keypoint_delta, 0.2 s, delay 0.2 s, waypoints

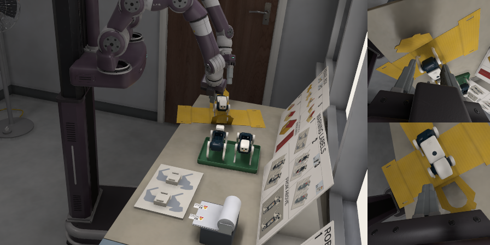R 161 714 1548, 8 88 47, 94 9 -32, 0. L 222 710 1737, 4 91 -40, 75 -29 -59, 52. Base. Camera 1636, 2 47 88, 100 -5 0

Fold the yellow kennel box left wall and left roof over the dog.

R436507503523491514521499495 L505488521474490478547508519 B500501500
